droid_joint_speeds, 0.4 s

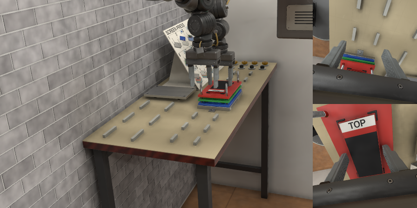R joints 87 3 -113 105 -67 -9 -86, 412 -35 81, 0 1 -100, 99 12 0, 71. L joints 94 20 -114 127 -70 -10 111, 389 155 137, 1 1 -100, 99 12 1, 75. Torso joints 806. Base. Camera -207 1362 569, 52 -78 -35, -85 -53 -9

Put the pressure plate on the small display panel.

[0.24, -0.01, 0.14, -0.23, -0.09, 0.42, -0.22, 0.18, 0.13, -0.73, -0.11, -0.15, 0.05, -0.16, 0.60, 0.54, -0.010, 0.000, 0.000, 0.000]
